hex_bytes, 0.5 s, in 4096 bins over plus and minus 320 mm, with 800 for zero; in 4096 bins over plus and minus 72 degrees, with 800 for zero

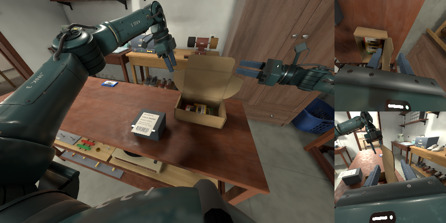R 304 164 463, -82 1 58, 57 -17 80, 57. L 27 195 559, 38 92 6, 29 -18 94, 47. Base. Head 17 41. Camera 415, 0 66 75, 100 0 0

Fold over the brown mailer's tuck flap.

80E7C28E18D0824804D8C7F67D1915800800800EF5800800800800800
